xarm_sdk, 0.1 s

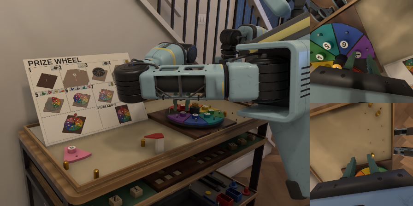R 450 -141 140, 0 0 -100, -100 0 0, 33. L 434 157 90, 1 0 -100, 64 77 1, 33. Base. Camera -234 851 408, 73 -61 -30, -64 -77 2
right.set_servo_cartesian([449.7, -141.2, 139.6, 179.8, -0.1, -90.2])
right.set_gripper_position(256)
left.set_servo_cartesian([433.6, 157.4, 90.1, 179.5, 0.3, 140.2])
left.set_gripper_position(256)
base.move(0.0, 0.0, 0.0)

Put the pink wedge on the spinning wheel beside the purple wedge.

right.set_servo_cartesian([449.5, -140.6, 139.7, 179.8, -0.1, -90.2])
left.set_servo_cartesian([438.4, 202.7, 103.1, 179.5, 0.3, 158.7])
left.set_gripper_position(287)
base.move(-0.1, -0.1, 0.0)
